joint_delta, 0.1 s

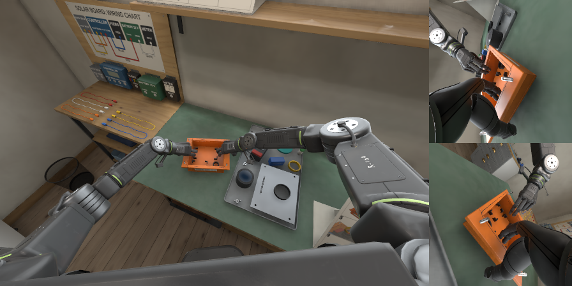R joints 73 31 -120 73 122 -12 -73, 558 -108 875, 30 -4 -95, 14 99 0, 57, tips 13 5 104, 20 74 106, 5 74 105, -9 35 52, -18 33 48. L joints 40 25 -56 63 85 -42 -100, 585 91 873, 50 -8 -86, 14 99 -1, 56, tips 13 -5 105, 20 -74 106, 5 -74 106, -8 -34 52, -18 -33 47. Torso joints 872. Base. Head -5 52. Camera 130 -7 1534, 61 -5 -79, -9 -100 0

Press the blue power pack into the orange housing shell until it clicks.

R521504482519496506519501t500500500i500501500m500500500r500500501l500500501 L505511498524491494525501t500501500i500500500m500500500r500500501l501501502 B500500500
